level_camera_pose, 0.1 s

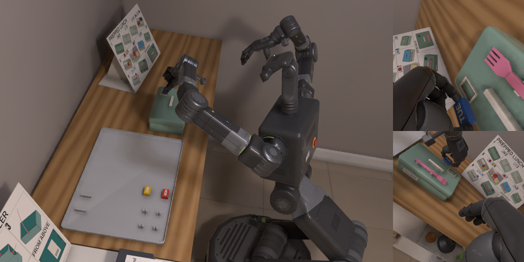R 397 1039 1812, 0 100 1, -99 0 11, 96, tips 15 -12 123, 21 106 124, 4 106 125, -13 107 122, -28 104 102. L 14 1188 1764, -50 86 -7, -9 -14 -99, 21, tips 15 -22 124, 15 -73 125, 6 -45 63, -11 -43 56, -22 -42 51. Base. Camera 1321, 8 62 78, 99 -12 0
R599760703500600501401500511096t500500500i500500500m500500500r500500500l500500500 L503797691450586493491486401021t500500500i500500500m500500500r500500500l500500500 B500500500

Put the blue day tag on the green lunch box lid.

L503798702448585493490486402006t501489498i501510498l501501501
